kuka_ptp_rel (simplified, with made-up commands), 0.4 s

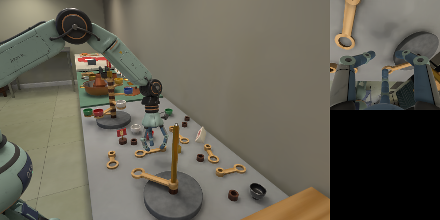R joints -1 49 84 -21 47 113, 556 -52 109, -5 -26 -96, -10 -96 27, 53, tips 0 -34 147, 30 18 147, -30 18 147. Torso joints 301. Base. Camera 291 -719 595, 39 83 -40, 91 -42 2

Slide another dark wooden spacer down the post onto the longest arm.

PTP_REL {A1 -6.49, A2 -1.88, A3 3.81, A4 8.69, A5 -4.37, A6 -6.85}
GRIP(52.8)
